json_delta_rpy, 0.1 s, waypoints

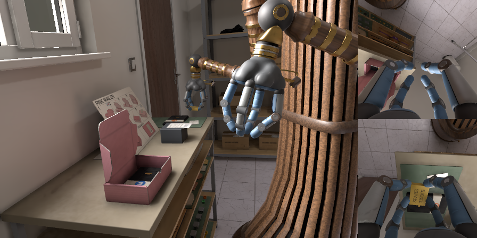R 239 -630 90, 4 -4 -100, 95 31 3, 61, tips 0 -36 178, 36 -1 177, 2 45 179, -41 -2 178. L 418 353 241, 31 1 -95, -67 71 -22, 36, tips 0 28 179, 28 0 179, 0 -28 178, -28 0 179. Base. Camera 735 966 454, -22 -94 -25, -96 25 -8

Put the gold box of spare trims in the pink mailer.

{"right": {"position": {"x": 16.0, "y": 38.4, "z": 23.6}, "rotation": {"roll": -1.9, "pitch": -5.2, "yaw": -1.4}, "grip": 0.23, "thumb": {"thumb_x": 1.0, "thumb_y": 0.4, "thumb_z": 0.1}, "index": {"index_x": -7.0, "index_y": 4.7, "index_z": -2.4}, "middle": {"middle_x": -4.0, "middle_y": -16.0, "middle_z": -6.0}, "ring": {"ring_x": 9.1, "ring_y": 7.1, "ring_z": -3.0}}, "left": {"position": {"x": -0.9, "y": 1.4, "z": -0.1}, "rotation": {"roll": 0.1, "pitch": 0.0, "yaw": -0.4}, "thumb": {"thumb_x": 0.0, "thumb_y": 0.0, "thumb_z": -0.1}, "index": {"index_x": 0.1, "index_y": 0.0, "index_z": -0.6}, "middle": {"middle_x": 0.0, "middle_y": -0.4, "middle_z": 0.2}, "ring": {"ring_x": -0.1, "ring_y": 0.0, "ring_z": -0.5}}, "base": {"forward": -0.1, "left": -0.2, "turn_left": 0.0}}
